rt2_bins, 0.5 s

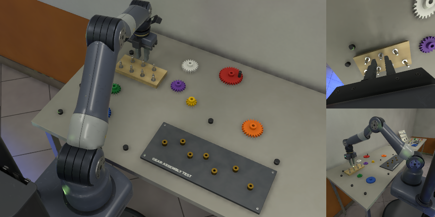R 633 148 71, 0 0 -100, 0 -100 0, 24. Base. Camera -330 -480 1177, 54 30 -78, 49 -87 0

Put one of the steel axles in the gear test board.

0 128 128 110 128 128 128 212 128 128 128
